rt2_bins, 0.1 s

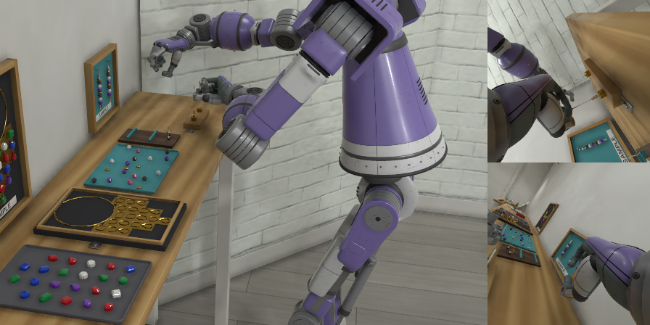R 619 -117 113, 17 53 -83, 26 78 56, 10, tips 17 29 106, 17 65 107, 6 43 75, -10 41 66. L 482 -60 99, 97 20 -11, -21 98 -6, 0, tips 18 -39 106, 20 -50 107, 7 -45 64, -11 -42 57. Base. Camera -265 1495 729, 32 -84 -44, -93 -37 4

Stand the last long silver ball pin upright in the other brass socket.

0 128 128 128 128 128 128 227 128 128 128 128 128 128 128 128 128 128 128 128 128 128 126 129 128 128 255 128 128 128 128 128 128 128 128 128 128 128 128 128 128 128
